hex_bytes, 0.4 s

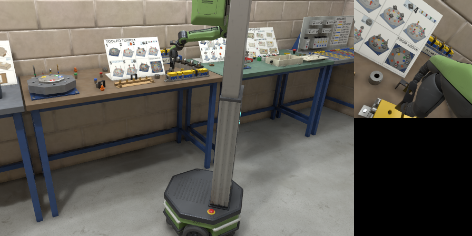R -18 479 2053, -6 100 5, -39 -7 92, 27, tips 18 17 124, 17 74 125, 6 45 63, -10 43 55. Base. Camera 1472, 1 41 91, 100 -3 0

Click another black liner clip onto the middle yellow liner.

8366F18D38778397AAE0D800800800800800800800800800800800800800800800
